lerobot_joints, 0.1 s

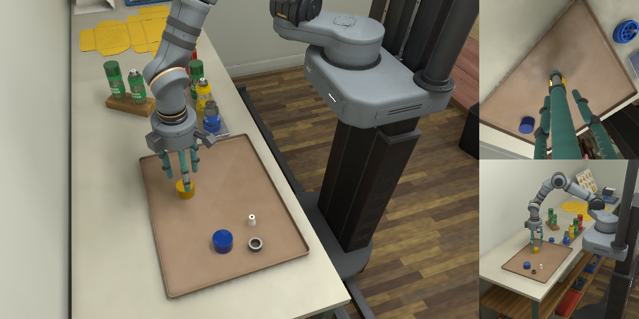R joints 42 -69 52 95 -11 39 18, 534 80 67, -1 -1 -100, 1 -100 1, 61. Torso joints 814. Base. Camera 588 718 766, -21 -67 -71, -95 31 0
{"j1.pos": 41.8, "j2.pos": -69.4, "j3.pos": 52.2, "j4.pos": 94.8, "j5.pos": -10.8, "j6.pos": 39.1, "j7.pos": 17.6, "grip.pos": 48, "t1.pos": 814.0, "forward.pos": 0.0, "left.pos": 0.0, "turn_left.pos": 0.0}

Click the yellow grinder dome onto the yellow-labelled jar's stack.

{"j1.pos": 41.9, "j2.pos": -69.5, "j3.pos": 53.5, "j4.pos": 94.4, "j5.pos": -10.2, "j6.pos": 37.4, "j7.pos": 18.1, "grip.pos": 48, "t1.pos": 814.1, "forward.pos": 0.0, "left.pos": -0.1, "turn_left.pos": 0.0}
